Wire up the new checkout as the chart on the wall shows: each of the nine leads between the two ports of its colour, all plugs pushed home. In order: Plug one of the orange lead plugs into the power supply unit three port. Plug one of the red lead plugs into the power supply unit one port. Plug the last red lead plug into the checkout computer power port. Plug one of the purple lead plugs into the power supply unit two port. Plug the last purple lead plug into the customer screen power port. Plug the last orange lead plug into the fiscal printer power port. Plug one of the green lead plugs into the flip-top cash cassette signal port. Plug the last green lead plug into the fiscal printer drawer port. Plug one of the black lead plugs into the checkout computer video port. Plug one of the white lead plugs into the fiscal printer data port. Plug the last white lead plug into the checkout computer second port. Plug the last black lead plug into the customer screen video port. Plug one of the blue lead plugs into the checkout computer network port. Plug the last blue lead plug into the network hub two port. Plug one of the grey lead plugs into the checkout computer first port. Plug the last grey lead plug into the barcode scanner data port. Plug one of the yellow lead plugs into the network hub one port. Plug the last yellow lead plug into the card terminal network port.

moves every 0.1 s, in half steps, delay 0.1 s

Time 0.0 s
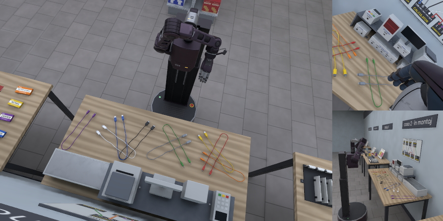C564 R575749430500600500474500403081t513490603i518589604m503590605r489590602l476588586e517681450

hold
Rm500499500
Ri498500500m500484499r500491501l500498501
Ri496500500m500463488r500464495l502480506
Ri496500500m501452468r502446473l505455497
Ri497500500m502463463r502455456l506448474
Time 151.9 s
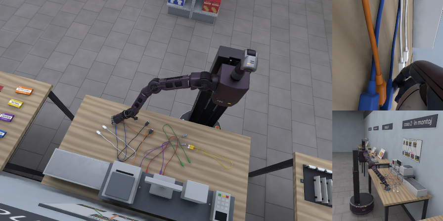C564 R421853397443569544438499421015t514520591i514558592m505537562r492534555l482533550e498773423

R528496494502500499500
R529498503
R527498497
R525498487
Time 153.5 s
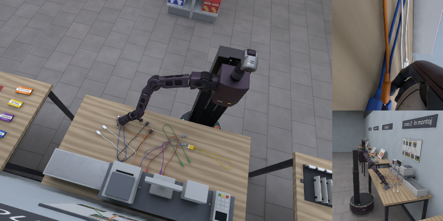C564 R431852394443569545438500421008t514524591i515554591m505537562r492534555l482533550e497769426

Rt503523486i505479485
Rt503519489i503483489m500500497l500500498
Rt503515492i502486492m500500497r500500498l500500498
Ri503486493r500500498
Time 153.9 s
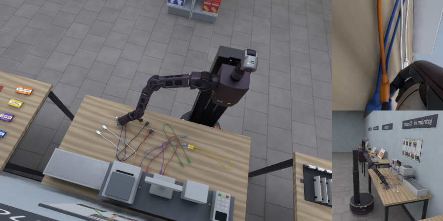C564 R431852394443569545438500421001t514529589i516549589m505537559r492534552l482533548e497769426

R502494499t503516491i503485492m500500497r500500498l501500498
R502470499t503517490r500500498
R500448500i504484491m500500498r500500498l500500498
R502456499t503518489i504483490m500500498r500500498
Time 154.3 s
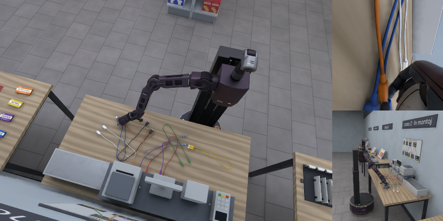C564 R431849393443569544438500421001t514529590i515549591m505537555r492534550l483533546e496764427

R503480501
R502496499t503519488i504483488m500501498r500501499l500501499
Rt503516490i503487491r500501499l500501499
Rt503518488i503485489l500501499
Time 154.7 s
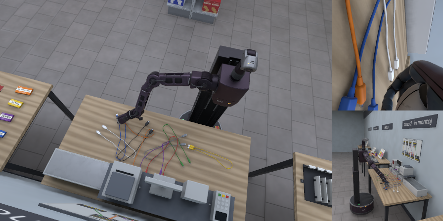C564 R431845394443569545438500421000t515535588i516543589m505537553r492534548l482534544e496762428

R502496499t500493502i499509502m500499507r500500505l500499504
R502476499t500485502i498516502
R502456499t499485502
R503460501m500500505r500500502
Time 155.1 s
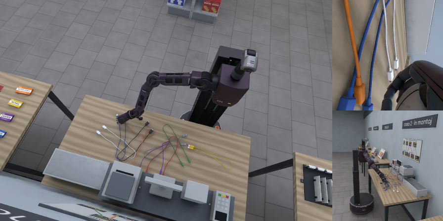C564 R431842394443569545438500421004t515527590i515552591m505536559r492534552l482533547e496759429

Rr500500502l500500501
R502496499l500500501
Rr500500502l500500501
Rl501500502
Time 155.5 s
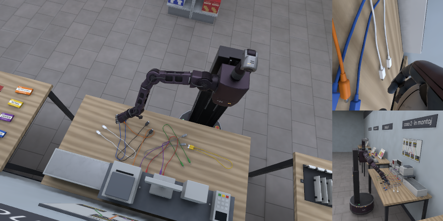C564 R431839394443569544438500421015t514521591i514559592m505536563r492534554l482533549e495757430

R502488499
R502464499
R502448499
R503446501
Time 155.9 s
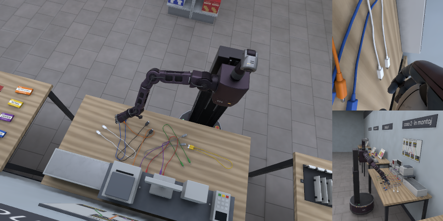C564 R431835393443569544438500421015t514520591i514559592m505536563r492534556l482533550e495753431

R503460501
R502478499
hold
hold
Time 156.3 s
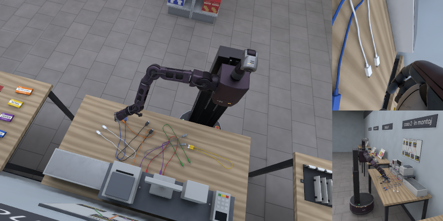C564 R431828394443569544438500421015t514520591i514559592m505536563r492534556l482533550e496749433

hold
B497499500
B487494500
B472488500
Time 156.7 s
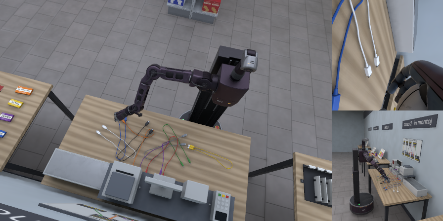C564 R430828395443569545438500421015t514520591i514559592m505536563r492534556l482533550e495749435

B460483500
B453480499
B451479499
B457482500
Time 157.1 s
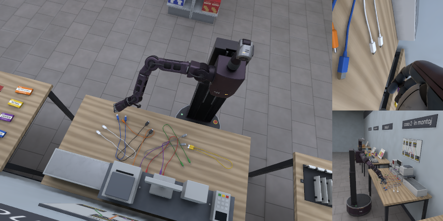C564 R426828420443569544438500421015t514520591i514559592m505536563r492534556l482533550e492749455

B468487500
B483493500
hold
hold
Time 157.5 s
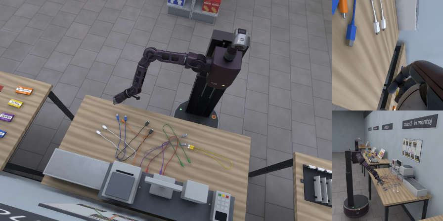C564 R425828426443569544438500421015t514520591i514559592m505536563r492534556l482533550e490749465

hold
hold
hold
hold
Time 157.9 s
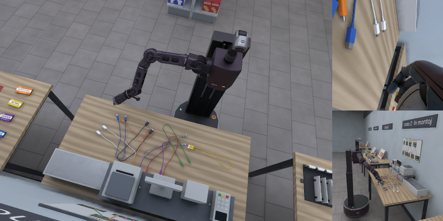C564 R425828426443569545438500421015t514520591i514559592m505536563r492534556l482533550e490749465

hold
R504498494
R513498468499502498500
R523500438496506495500
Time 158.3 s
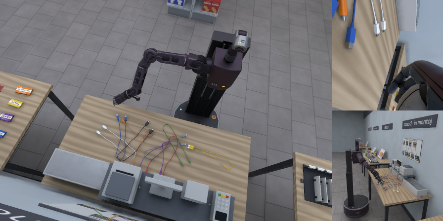C564 R426828423444570545438500422015t514520591i514559592m505536563r492534556l482533550e490750464

R535504404495510493500
R540508387492512491500
R540524387492512491500
R535536400492510492500
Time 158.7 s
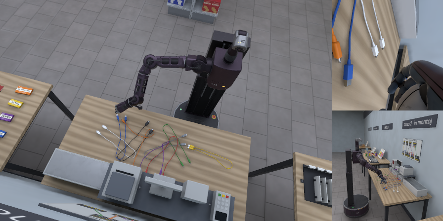C564 R433830403452575545432500427015t514520591i514559592m505536563r492534556l482533550e490762455

R528544425496506495500
R522542449
R511526476
R505508491498500501500
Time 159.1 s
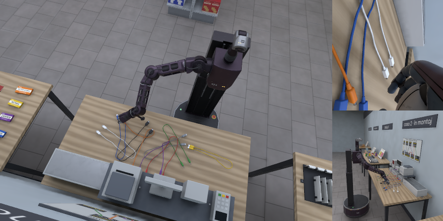C564 R437839392455577545430501429015t514520591i514559592m505536563r492534556l482533550e493772446

hold
hold
hold
hold
R503476501t500498500i499502500
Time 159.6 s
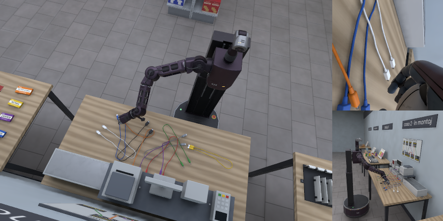C564 R437839391455577545430500429015t514520591i514559592m505536563r492534556l482533550e493772446

R503454501
R503444501
R503452501
R502470499
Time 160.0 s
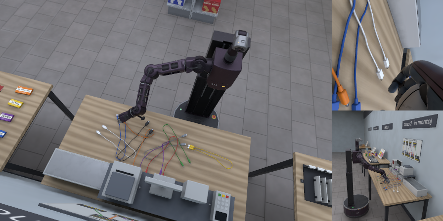C564 R437831392455577544430500429017t514519591i514561592m505536563r492534556l482533550e491768449

hold
hold
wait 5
R503496501
R503484501e499484498
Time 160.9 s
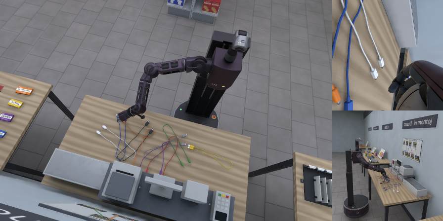C564 R437828391455577545430500429018t514518591i514561592m505536563r492534556l482533550e491767449

R503470501e499468498
R503454501e499456498
R503444501e500450500
R502440499e498448501
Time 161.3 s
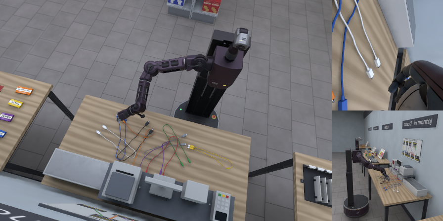C564 R437822392455577545430500429018t514518591i514561592m505536563r492534556l482533550e491759449

R502450499e500456500
R503454501e500458500
R503456501e502456499
R503454501e501454497
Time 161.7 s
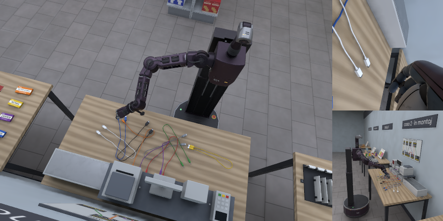C564 R437811392455577545430500429018t514518591i514561592m505536563r492534556l482533550e491749449

R503452501e501454497
R502448499e499450498
R502452499e499454498
R502462499e501460497
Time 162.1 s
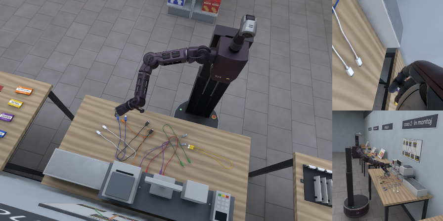C564 R437802392455577545430500429018t514518591i514561592m505536563r492534556l482533550e491740449

R503480501e503474497
hold
hold
hold
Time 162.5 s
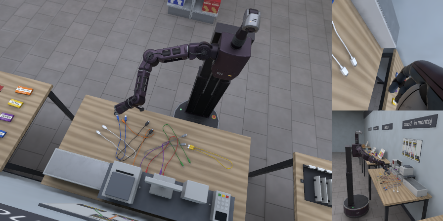C564 R437798392455577545430500429018t514518591i514561592m505536563r492534556l482533550e491736449

hold
hold
B501499500
B507492500
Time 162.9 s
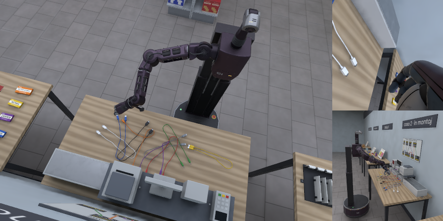C564 R437798392455577545430500429018t514518591i514561592m505536563r492534556l482533550e491736449

R502498499 B517480500
B525469500
B528466500
B525470501
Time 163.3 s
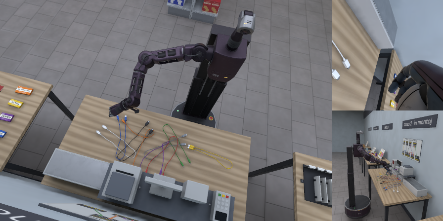C564 R424799385455577545430500429018t514518591i514561592m505536563r492534556l482533550e478737442

B516481500
hold
hold
hold
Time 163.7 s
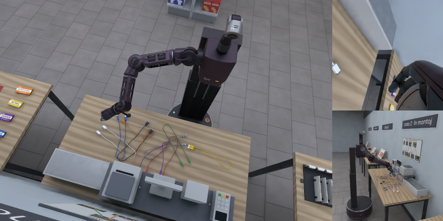C564 R419798382455577545430500429018t514518591i514561592m505536563r492534556l482533550e472736440

hold
hold
hold
hold
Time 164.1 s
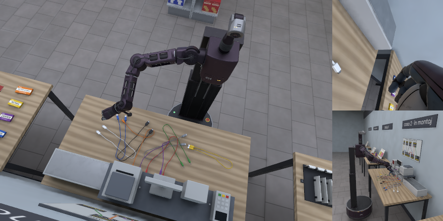C564 R418799382455577545430500429018t514518591i514561592m505536563r492534556l482533550e472736439

hold
hold
hold
hold
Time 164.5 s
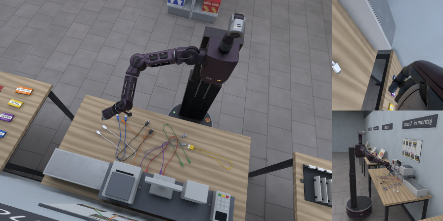C564 R419798382455577545430500429018t514518591i514561592m505536563r492534556l482533550e472736439

R524524494501502502500
R547552488503502503500
R571578482504504505500
R582592478505506507500
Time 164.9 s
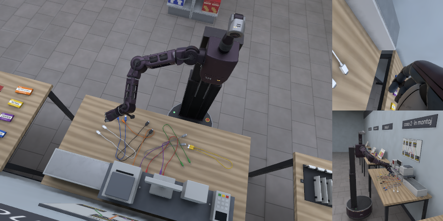C564 R426807380454576547429500430018t514518591i514561592m505536563r492534556l482533550e474742436

R590604476508508508500
R590606476508510508500
R586602478507508506500
R579592481506506504500
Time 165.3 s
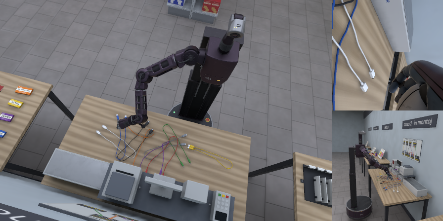C564 R443828376454571553425500434018t514518591i514561592m505536563r492534556l482533550e483759426

R564574486
R545556489
R524532496501500502500
hold
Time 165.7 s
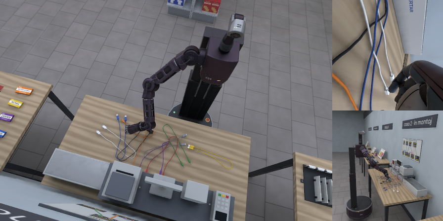C564 R453840374454570555424500435018t514518591i514561592m505536563r492534556l482533550e492768420

R503500501
hold
hold
R494514507
R487532514
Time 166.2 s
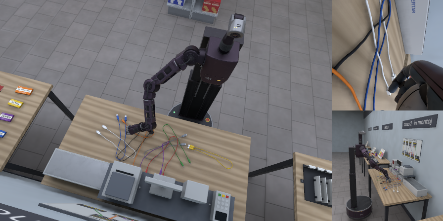C564 R452841374453569555424500435018t514518591i514561592m505536563r492534556l482533550e492768420

R484544518
R487544514
R491540510
R498536505
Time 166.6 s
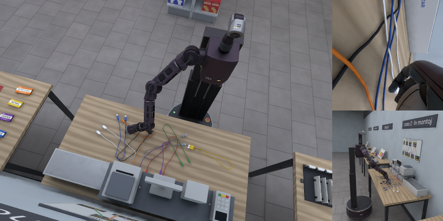C564 R450849377454569555424500435018t514518591i514561592m505536563r492534556l482533550e497772417

R501522502
hold
hold
hold
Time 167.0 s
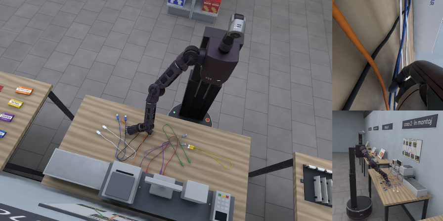C564 R449853377453569555424500435018t514518591i514561592m505536563r492534556l482533550e500774415

Rt501505500i501495500
hold
Ri501495500
Ri500495500
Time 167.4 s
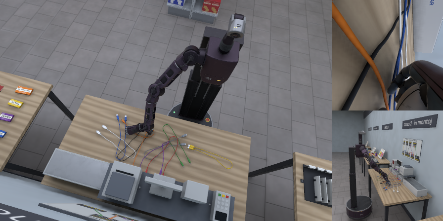C564 R449853377453569555424500435011t514523591i515556592m505536563r492534556l482533550e500774415

Ri500495500
Rt500499500i500495500
Rt500496500i501495500
Ri501495500
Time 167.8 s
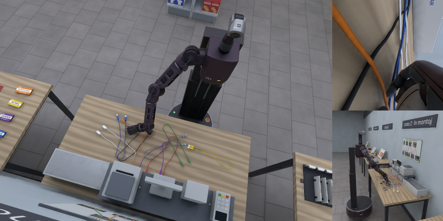C564 R449853377453569555424500435008t514523591i515551592m505536563r492534556l482533550e500774415

Ri501495500
Ri501495500
Ri501495500
Rt500501500i500499500
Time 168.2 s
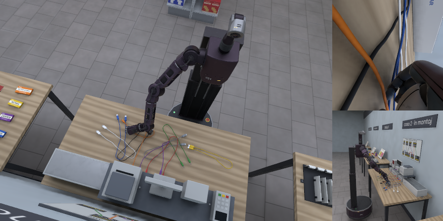C564 R449853377453569555424500435009t514520591i516545592m505536563r492534556l482533550e500773415

Rt501512496i501491494m500500498r500500499l500500499
Rt502521491i503484487m500500497r500500497l500500498
Rt503526486i504480482
Rt503521488i503483486m500500497l500500498
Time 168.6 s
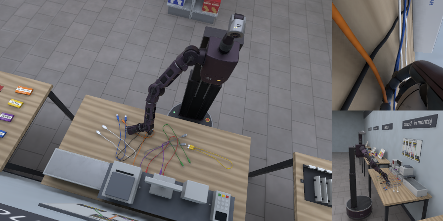C564 R449853377453570555424500435000t515529588i517540588m505536560r492534553l482533549e500774415

Rt502517492i503485490m500500497r500500498l501500498
Rt501513494i502488493r500500498
Rt501510495i502490494m500500497r500500498l501500498
Rt501511495r500500498l500500498
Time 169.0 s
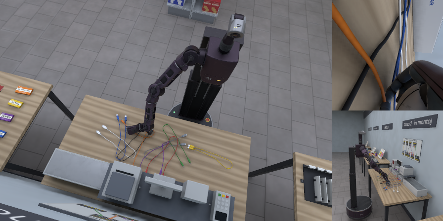C564 R449853377453569555424500435000t515530590i517539590m506536557r492534551l483533547e500774415

Rt501512494i503489492m500500497r500500498
Rr500500498l500500498
Rt501513493i503488491m500500498r499500498
Rm500501498r499501498
Rt501514493i503487491l500501499
R505498502t501515492i503487490
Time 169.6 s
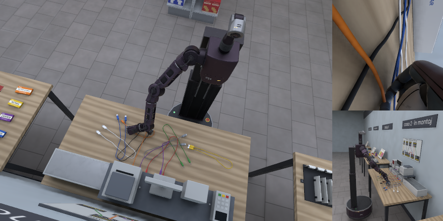C564 R449853377453569555424500435000t515530590i517539590m506537553r492534548l482533544e500773415

R519488509r500501499e479490518
R534478518t501516491i503486489r500501499l500501499
R549476529t501514493i503488491
R556480535t501516491i503486489r500501499
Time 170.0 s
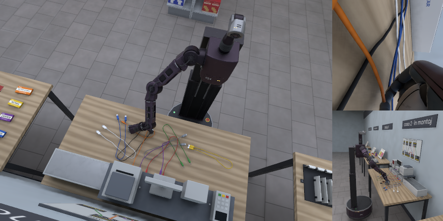C564 R455850380453570555424500435000t515530590i517539590m506537553r492535547l482535543e495771421

R548488530500500500500t502519488i504484486
R534498518499500498500t503521486i505483484r500501500e492494512
R533506505499498498500t503523484i505481482e486476478
R524504509500500500500t502519488i504484486r500501500e478456449
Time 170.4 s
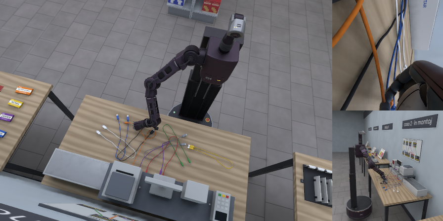C564 R463849384453571553425500434000t515530591i517539591m506537553r492536547l482535543e492769424

R516500517t501515492i503488490m500501499r500501499e479452446
R514500522t502516490i504486488e486460452
R531506530t502519488i504484486e497466449
R543512540t503521486i505483484e507474445
